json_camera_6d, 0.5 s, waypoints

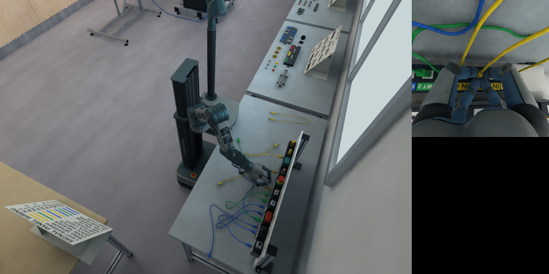R 366 257 1436, 75 55 37, 63 -77 -12, 6, tips 0 -19 156, 16 0 155, 0 7 152, -10 0 152. Base. Camera 1385, -1 -59 -81
{"arm": {"position": [0.366, 0.257, 1.436], "rotation": [-0.214, -0.320, 0.923, 0.626, -0.770, -0.122], "gripper": 0.006, "thumb": [0.000, -0.019, 0.156], "index": [0.016, 0.000, 0.155], "middle": [0.000, 0.007, 0.152], "ring": [-0.010, 0.000, 0.152]}, "base": [0.000, 0.000, 0.000]}

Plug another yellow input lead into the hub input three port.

{"arm": {"position": [0.372, 0.262, 1.435], "rotation": [-0.214, -0.320, 0.923, 0.625, -0.771, -0.122], "gripper": 0.000, "thumb": [0.000, 0.009, 0.138], "index": [-0.023, 0.000, 0.124], "middle": [0.000, -0.023, 0.126], "ring": [0.021, 0.000, 0.127]}, "base": [0.000, 0.000, 0.000]}
